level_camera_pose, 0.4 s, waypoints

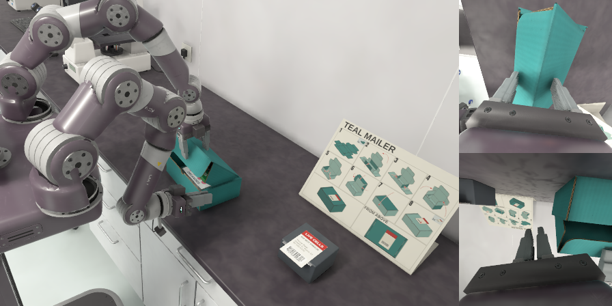R 7 723 808, 83 20 52, -56 29 78, 12. L -40 685 990, 12 99 8, 82 -14 56, 67. Base. Camera 838, 6 57 82, 99 -10 0
R502681452583520552444529578012 L490671497512599508582486556067 B500500500

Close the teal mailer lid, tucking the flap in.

R512682437588517544458569559021 L491677498521597514580475555066
